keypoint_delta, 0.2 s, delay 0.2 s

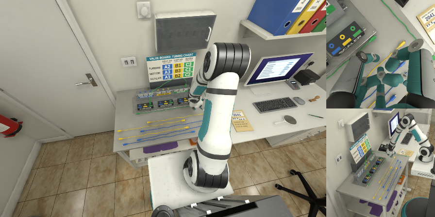R 274 768 598, 33 87 36, 16 32 -93, 27, tips 0 -17 146, 26 -8 108, 16 21 108, -12 17 147, 20 7 93. Base. Camera 1732, 0 81 59, 100 0 0

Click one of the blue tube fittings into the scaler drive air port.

R488519470524496491545481483t500499501i500500500m500500500r500500500l500500501 B500500500
